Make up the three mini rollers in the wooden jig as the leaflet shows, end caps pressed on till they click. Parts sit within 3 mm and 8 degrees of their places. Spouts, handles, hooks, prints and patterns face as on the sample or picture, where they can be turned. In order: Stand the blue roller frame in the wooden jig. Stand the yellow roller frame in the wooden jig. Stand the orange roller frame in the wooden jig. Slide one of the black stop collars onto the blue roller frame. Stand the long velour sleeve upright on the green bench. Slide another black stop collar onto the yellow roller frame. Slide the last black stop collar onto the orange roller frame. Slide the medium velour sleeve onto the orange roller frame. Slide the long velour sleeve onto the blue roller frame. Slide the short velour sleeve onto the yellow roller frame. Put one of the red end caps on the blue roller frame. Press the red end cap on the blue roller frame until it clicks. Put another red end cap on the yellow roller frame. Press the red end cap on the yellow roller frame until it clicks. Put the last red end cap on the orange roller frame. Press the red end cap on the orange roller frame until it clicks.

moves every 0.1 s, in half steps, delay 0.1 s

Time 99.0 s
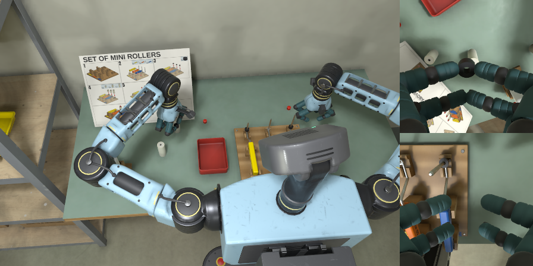C558 R597753424500600500600500507028t519478609i519522609m481522609r481478609e656698374 L478739410500600499455499410014t519515609i519485608m481494608r481507608e432698355

L651532566
L649542565e605510603
L646548563e611512593
L639554558e613514580
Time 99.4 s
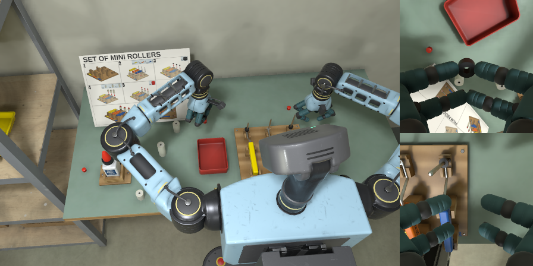C558 R598753424500600500600500507028t519478609i519522609m481522609r481478609e656698374 L502744421500600499455499411014t519515609i519485608m481494608r481507608e448699372

L618552550
L593544537
L561530524
L533516512
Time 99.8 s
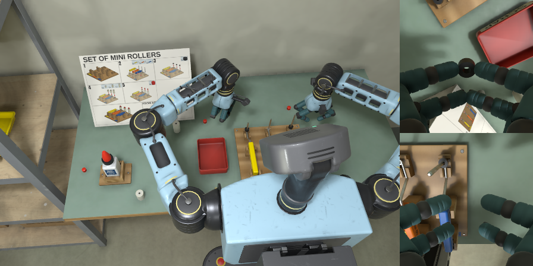C558 R598753424500600500600500507028t519478609i519522609m481522609r481478609e656697374 L520752430500600499455499411014t519515609i519485608m481494608r481507608e463702380

hold
hold
hold
hold
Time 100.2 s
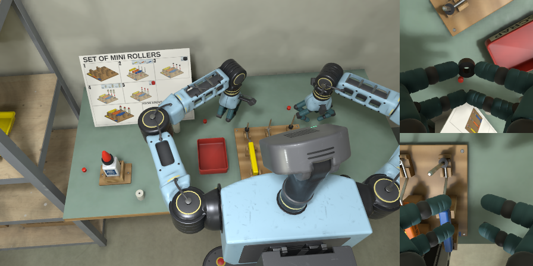C558 R598753424500600500600500507028t519478609i519522609m481522609r481478609e656698374 L523754431500600500455500411014t519515609i519485608m481494608r481507608e464702381

hold
hold
L495500497
hold
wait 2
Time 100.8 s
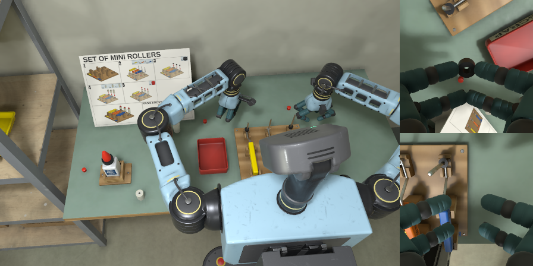C558 R598753424500600500600500507028t519478609i519522609m481522609r481478609e656698374 L523754431500600500455500411014t519515609i519485608m481494608r481507608e464702381

hold
B500499500
B500492500
B500479500
R504500498500500500500 B499464500
